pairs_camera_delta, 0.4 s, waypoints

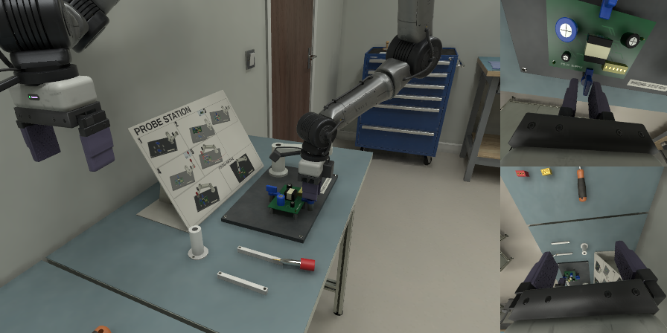R -249 -18 461, 4 90 44, -93 -13 35, 94. L 162 66 868, 1 89 45, 43 -41 80, 21. Base. Camera 523, -4 -90 -44

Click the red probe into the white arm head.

R: position x=+0 y=+0 z=+0 | L: position x=-17 y=+35 z=-94 rotation rx=+9.4 ry=-18.2 rz=+18.1 grip=+25 | base forward=+0 left=+0 turn_left=+0.0
